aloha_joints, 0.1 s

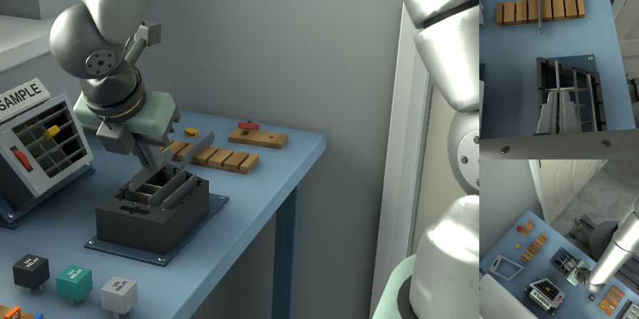R joints 28 33 25 119 111 -52 138, 476 -181 88, 0 -57 -82, -100 0 0, 2. Torso joints 504. Base. Camera 40 609 487, 34 -85 -41, -93 -38 2
[0.480, 0.570, 0.429, 2.081, 1.942, -0.912, 2.410, 0.01, 0.504, 0.000, 0.000, 0.000]

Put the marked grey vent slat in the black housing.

[0.474, 0.574, 0.416, 2.094, 1.911, -0.892, 2.460, 0.00, 0.504, 0.000, 0.000, 0.000]
